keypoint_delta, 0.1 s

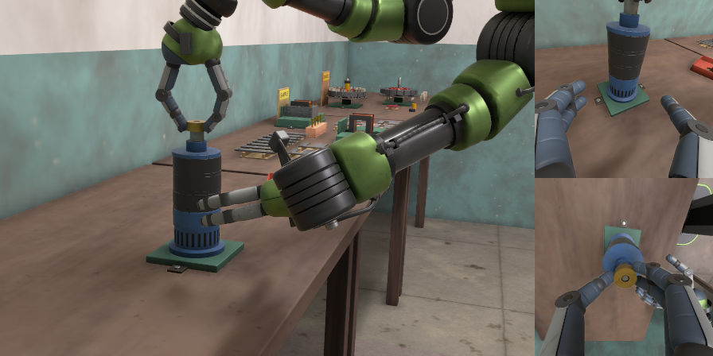R -106 139 978, 5 100 -1, 99 -5 -12, 24, tips 0 -21 146, 12 19 147, -12 21 147. L -31 248 895, -63 34 70, 75 0 66, 104, tips 0 61 145, 12 -60 147, -12 -60 147. Base. Camera 357, 1 23 97, 100 -2 0

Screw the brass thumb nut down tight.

R500500502520499505477501488t500529484i500477490m500476490 L500500500503500502496500497t500500500i500500500m500500500 B500500500
